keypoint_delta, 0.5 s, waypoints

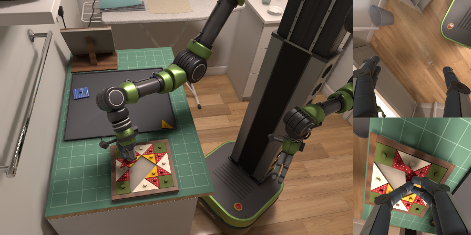R -136 789 542, 0 100 0, -59 0 81, 0, tips 0 -6 145, 12 8 146, -12 4 146. L 439 850 538, -12 90 -42, 55 41 73, 126, tips 0 75 145, 12 -74 147, -12 -74 147. Base. Camera 870, 3 73 68, 100 -5 0

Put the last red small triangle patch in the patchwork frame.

R528514440506500507494500493t500504499i500496498m500499499 L500500500500500500500500500 B500500500
